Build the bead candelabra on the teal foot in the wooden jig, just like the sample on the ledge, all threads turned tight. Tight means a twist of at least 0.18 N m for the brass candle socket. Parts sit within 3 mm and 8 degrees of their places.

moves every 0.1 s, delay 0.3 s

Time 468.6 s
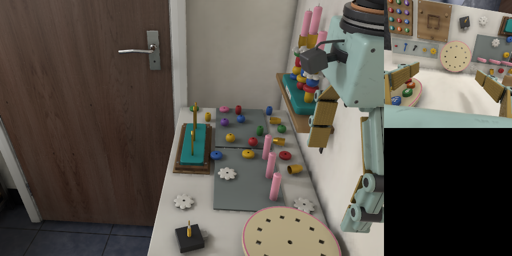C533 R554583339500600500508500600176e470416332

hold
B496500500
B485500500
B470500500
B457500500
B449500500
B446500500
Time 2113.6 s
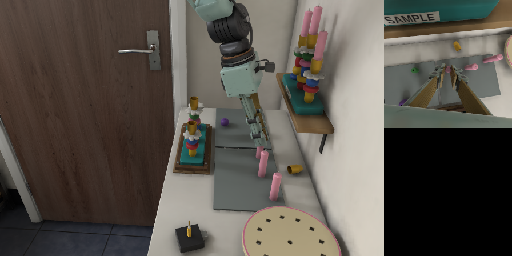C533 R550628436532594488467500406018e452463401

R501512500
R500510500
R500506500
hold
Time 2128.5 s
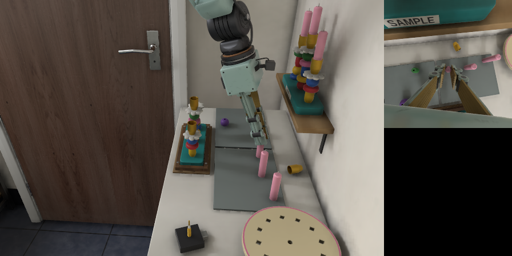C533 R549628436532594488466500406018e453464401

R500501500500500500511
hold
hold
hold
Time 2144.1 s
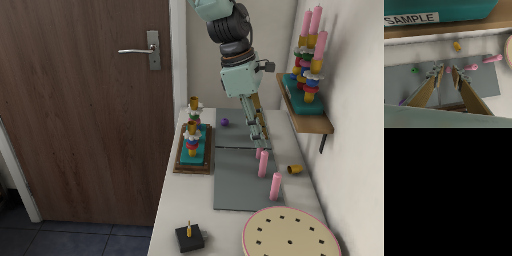C533 R550628436532594489467500406030e453464401

hold
hold
hold
R500483500
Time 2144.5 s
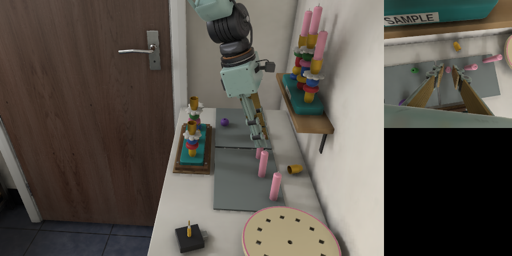C533 R550628436532594489467500406030e453464401

R500468500500500500506
R499466500
R500480501
R500493500
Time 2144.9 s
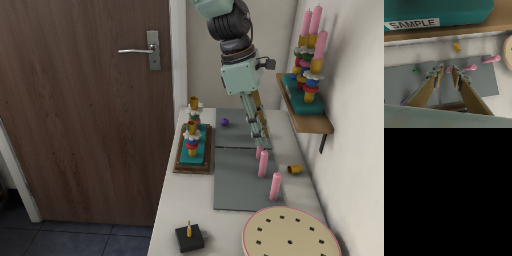C533 R550621436533594489467500406030e451460400

hold
hold
hold
hold
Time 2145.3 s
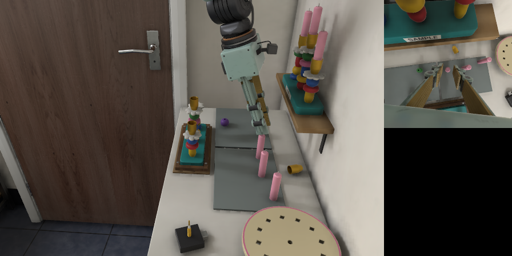C533 R549616436532594489467500406036e449456399

hold
R500515500
R500530500
R501533500
R500522499
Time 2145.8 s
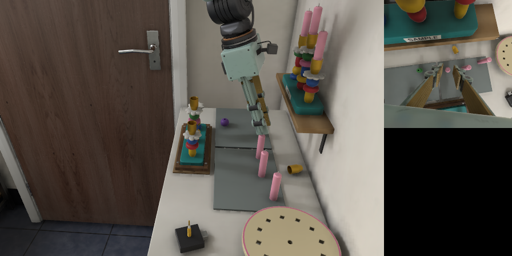C533 R549617436532594489467500406036e449458399

R499509500
R499505500
hold
R500500500500500500478
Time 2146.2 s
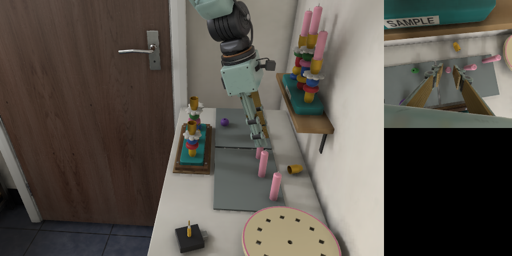C533 R550628436532594488467500406036e453464401

hold
hold
hold
hold
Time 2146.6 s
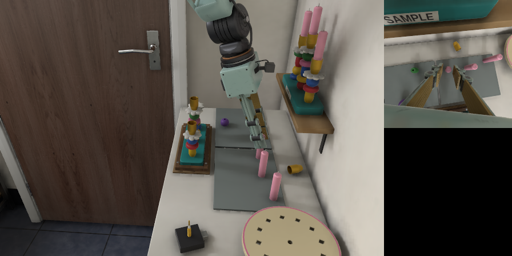C533 R549628436532594488467500406033e453464401

hold
hold
R500500500500500500493
R500500500500500500504
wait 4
R500491500
R500484500
R499490500
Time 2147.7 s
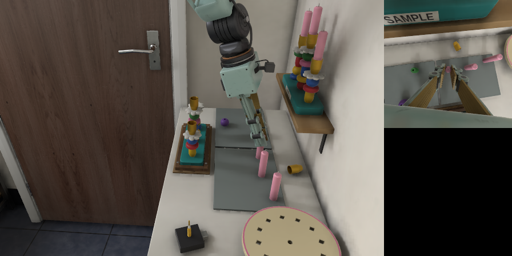C533 R549628436532594488467500406018e453464401

R500504500
R501511500
R500510500
hold
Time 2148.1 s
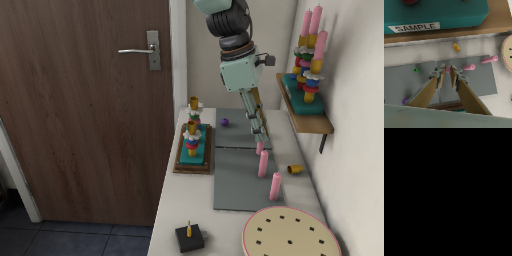C533 R549624436532594489467500406018e452462401

R500503500
hold
hold
R500500500500500500511
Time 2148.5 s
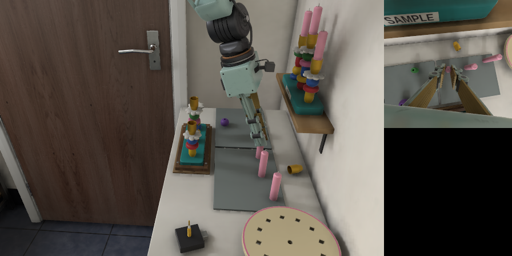C533 R549628436533594488467500406018e453464401

hold
hold
hold
hold
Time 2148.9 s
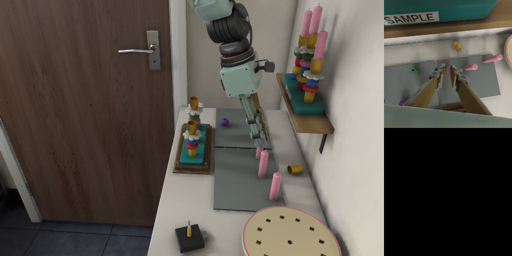C533 R549628436533594489467500406022e453464401

hold
R500483500
R500468500500500500506
R499466500
